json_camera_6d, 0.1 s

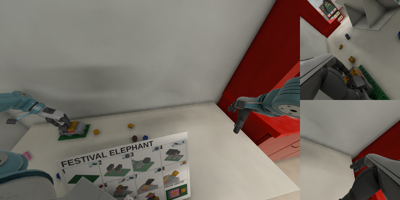R 344 77 411, 0 76 65, 40 -60 70, 96, tips 15 -12 123, 21 106 124, 4 106 125. L -503 151 588, 0 76 65, -99 8 -9, 21, tips 15 -22 124, 15 -72 125, 7 -44 64. Base. Camera 585, 0 -76 -65
{"right": {"position": [0.344, 0.077, 0.411], "rotation": [-0.918, -0.258, 0.302, 0.397, -0.596, 0.698], "gripper": 0.096, "thumb": [0.015, -0.012, 0.123], "index": [0.021, 0.106, 0.124], "middle": [0.004, 0.106, 0.125]}, "left": {"position": [-0.503, 0.151, 0.588], "rotation": [0.121, 0.643, -0.756, -0.993, 0.079, -0.092], "gripper": 0.021, "thumb": [0.015, -0.022, 0.124], "index": [0.015, -0.072, 0.125], "middle": [0.007, -0.044, 0.064]}, "base": [0.000, 0.000, 0.000]}

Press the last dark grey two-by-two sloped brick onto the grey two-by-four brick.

{"right": {"position": [0.344, 0.077, 0.411], "rotation": [-0.918, -0.258, 0.302, 0.397, -0.596, 0.698], "gripper": 0.096, "thumb": [0.015, -0.012, 0.123], "index": [0.021, 0.106, 0.124], "middle": [0.004, 0.106, 0.125]}, "left": {"position": [-0.503, 0.151, 0.588], "rotation": [0.121, 0.643, -0.756, -0.993, 0.079, -0.092], "gripper": 0.026, "thumb": [0.015, -0.019, 0.124], "index": [0.015, -0.075, 0.125], "middle": [0.007, -0.044, 0.070]}, "base": [0.000, 0.000, 0.000]}
